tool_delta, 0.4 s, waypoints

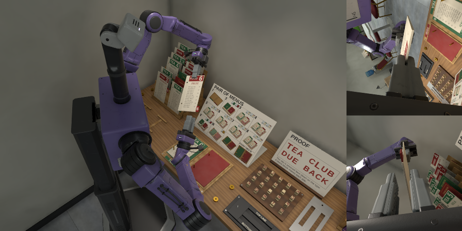R 89 896 850, 26 -52 81, 58 76 30, 22. L 116 790 1060, -25 52 -82, 57 76 30, 2. Base. Camera 1177, 0 72 70, 100 0 0

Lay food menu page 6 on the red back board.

R499500539500500500500 L500500500500500500498 B500500500
